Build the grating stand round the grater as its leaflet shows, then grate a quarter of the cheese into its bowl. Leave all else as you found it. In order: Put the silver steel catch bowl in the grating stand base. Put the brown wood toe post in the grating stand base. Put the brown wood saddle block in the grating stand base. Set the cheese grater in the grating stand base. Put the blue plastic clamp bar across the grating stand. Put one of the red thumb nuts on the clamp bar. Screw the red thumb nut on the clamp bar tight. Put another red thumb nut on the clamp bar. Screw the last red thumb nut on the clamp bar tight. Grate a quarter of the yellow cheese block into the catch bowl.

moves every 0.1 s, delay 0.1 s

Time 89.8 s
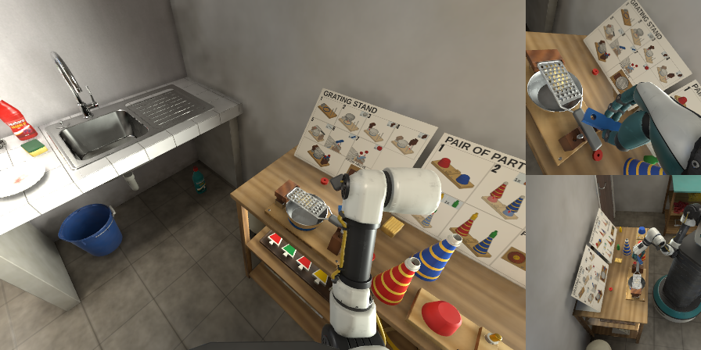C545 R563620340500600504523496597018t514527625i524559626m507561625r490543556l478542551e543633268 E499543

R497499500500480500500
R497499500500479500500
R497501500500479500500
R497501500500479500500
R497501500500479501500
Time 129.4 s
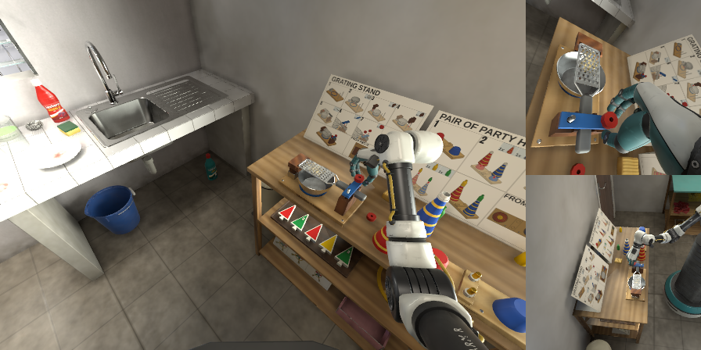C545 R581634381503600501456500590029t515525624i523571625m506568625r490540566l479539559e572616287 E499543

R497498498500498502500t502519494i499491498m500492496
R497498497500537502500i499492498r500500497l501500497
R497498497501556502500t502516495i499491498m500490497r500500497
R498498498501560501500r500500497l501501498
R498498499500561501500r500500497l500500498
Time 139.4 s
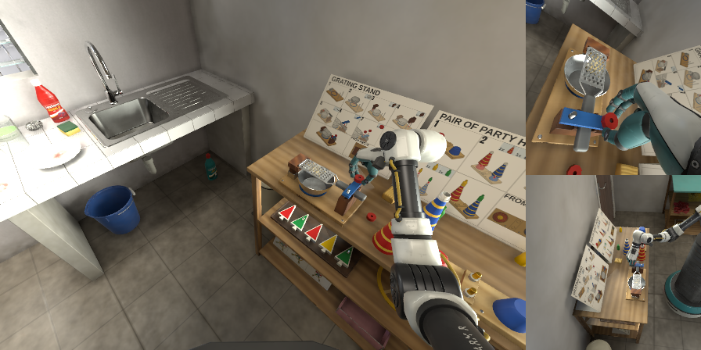C545 R580634380501600501462499593024t515529624i524569626m506568626r490540566l479539560e574615288 E499543

R499498499500556501500t502516496i499492498m500489496
R500498499500557501500t503517495i499491498m500488496r500500497l501500497
R500498499500557500500m500488496r500500497
R500498499500558500500t503517494l501501498
R499498499500557500500i498491497r500500497l500500498
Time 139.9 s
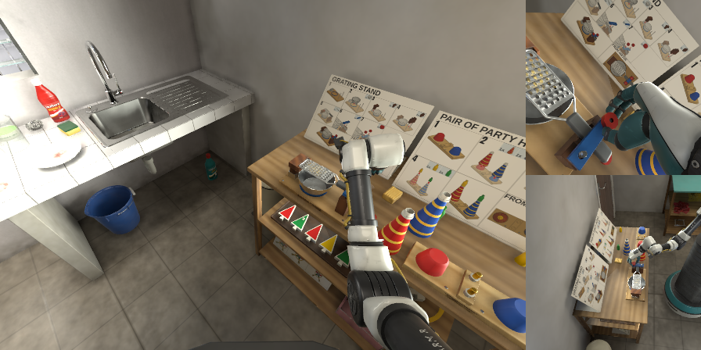C545 R581634380500600501554499584021t516530624i524567625m507566625r490540561l479539556e556621287 E499543

R500498499500556500500t501518494l500500498
R500498499500556499500t500512496i499494498m499493497r500501497l500500498
R500498498500554499500t500513496m499493497l500501498
R500497498500550500500t500508498i499497499m500496498r500500499l500500499
R500497498500543500500t500501500i499500500m501500500r500499501l500500501
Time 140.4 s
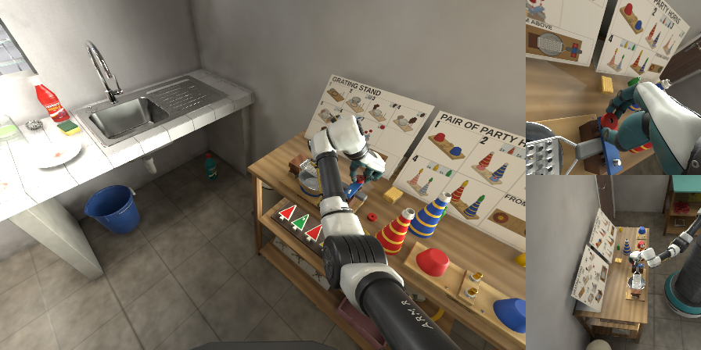C545 R581635380501600501600499505021t516529624i524566625m506564625r490541558l479540552e545608299 E499543

R500498498500537500500t500499500i500502500m501503501
R500498498500528500500t501498500i500505501m500505501
R500498498500515501500i500505500m500505500r500500501
Rt502500500i500501500
hold
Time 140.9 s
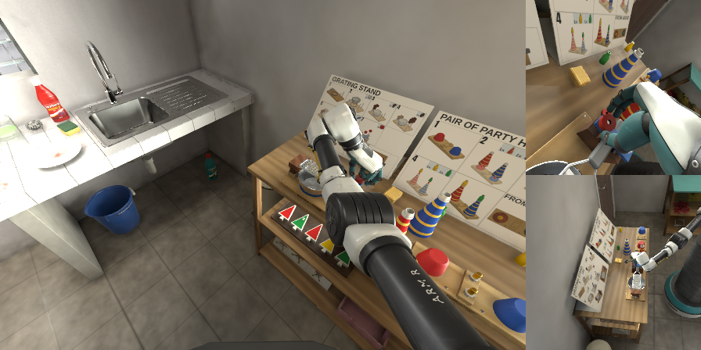C545 R581634380501600501591499459031t515524625i524571625m507569625r491540559l479540553e544590311 E499543

Rt502501499
Rt502502499
Rt502502499
R499498499501493500500
R499498499500481499500
R499499498500471499500t501502500
R499498498500464499500t500502500
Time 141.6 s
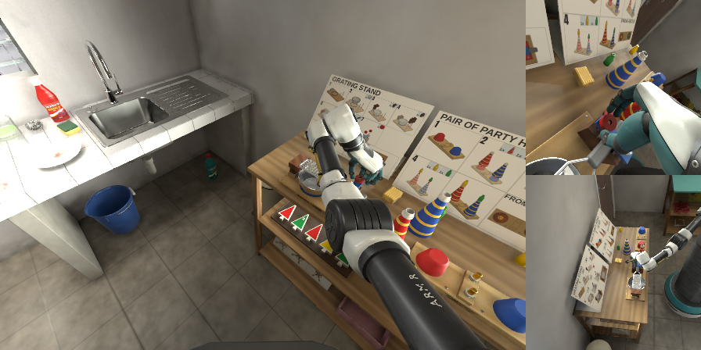C545 R581634380500600501595500469031t518524624i524569625m507570625r491540560l479540554e544595308 E499543

R499498498500456500500
R499499499500449500500t499502500
R499499499500445499500t498499500m500501500r500500501l500500501
R499498499500442499500t498498500i500501500r500500503l500500502
R499498499500441499500
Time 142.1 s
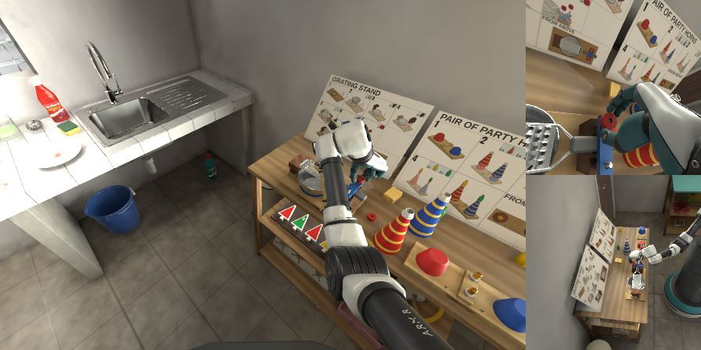C545 R581635380500600501590500544029t517526624i524569625m507570625r491540560l479540554e546615294 E499543

R500498499500440499500t499498500m499500500r499500503l500500502
R499498499500440499500
R499498499500440500500t499503500i500496500m500495500r500500504l501499504
R499498499500441500500m500495500
R499498499500440500500i500499500m500495500
